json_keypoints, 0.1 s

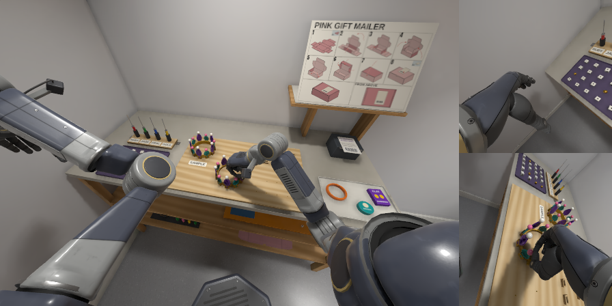R 473 -135 74, -3 -3 -100, 74 67 -4, 0, tips 17 39 106, 19 51 107, 7 43 69, -10 41 62, -22 40 56. L 537 404 278, -1 0 -100, -64 -77 0, 96, tips 15 12 123, 21 -106 124, 4 -106 125, -13 -107 122, -28 -104 102. Base. Camera 113 -19 590, 68 -16 -71, -23 -97 0
{"right": {"points": [476.1, -131.8, 194.1, 465.4, -141.7, 74.5, 480.2, -128.3, 73.8], "thumb": [17.1, 39.1, 105.7], "index": [19.3, 50.7, 107.2], "middle": [6.8, 43.3, 69.2], "ring": [-10.0, 41.1, 61.9], "little": [-21.7, 40.2, 56.0]}, "left": {"points": [537.6, 403.4, 397.7, 499.5, 359.5, 277.8, 574.2, 448.3, 277.7], "thumb": [15.1, 12.0, 123.1], "index": [21.1, -105.7, 124.2], "middle": [4.0, -106.2, 125.3], "ring": [-12.5, -106.9, 121.5], "little": [-28.1, -104.4, 102.2]}, "base": [0.0, 0.0, 0.000]}

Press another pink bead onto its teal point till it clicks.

{"right": {"points": [485.9, -149.4, 214.5, 475.1, -159.1, 94.9, 490.1, -145.9, 94.2], "thumb": [17.5, 40.6, 105.9], "index": [19.8, 49.4, 106.3], "middle": [6.7, 43.3, 69.2], "ring": [-10.1, 41.1, 62.0], "little": [-21.4, 40.2, 55.9]}, "left": {"points": [536.2, 403.3, 399.0, 498.4, 359.4, 279.0, 573.0, 448.2, 279.1]}}
